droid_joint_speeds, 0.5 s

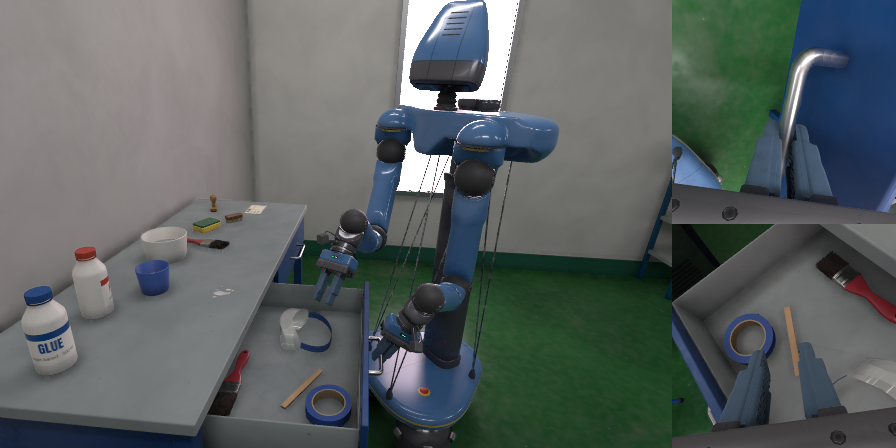R joints -46 37 89 -8 -85 -164, 573 240 220, 56 37 -74, 48 -87 -6, 28. L joints 32 -4 121 27 -101 -144, 440 321 50, 43 -26 -86, 74 -45 50, 12. Torso joints 478. Camera 940 1012 747, -43 -83 -35, -90 44 3

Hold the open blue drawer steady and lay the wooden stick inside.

[0.00, -0.01, 0.02, 0.00, 0.01, 0.00, 0.70, 0.00, -0.01, 0.01, 0.01, 0.01, -0.01, 0.69, 0.000]
